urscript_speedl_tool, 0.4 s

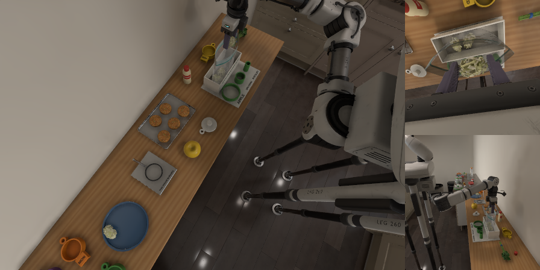R 129 583 599, -1 100 0, 52 1 85, 52. Base. Camera 1700, 3 95 32, 100 -3 0

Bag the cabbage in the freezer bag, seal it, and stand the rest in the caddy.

speedl(in_tool([-0.001, 0.001, 0.172, 0.00, -0.01, 0.00]), a=5)
rq_move(139)
set_base([0.000, 0.000, 0.000])
